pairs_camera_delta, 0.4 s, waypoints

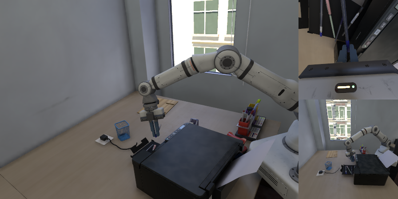R 32 165 1055, 19 98 10, 94 -15 -29, 8. Base. Camera 785, -9 -90 -43

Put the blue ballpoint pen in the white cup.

position x=+116 y=-101 z=+3 rotation rx=-16.5 ry=-14.2 rz=-18.8 grip=-8 | base forward=+0 left=+0 turn_left=+0.0
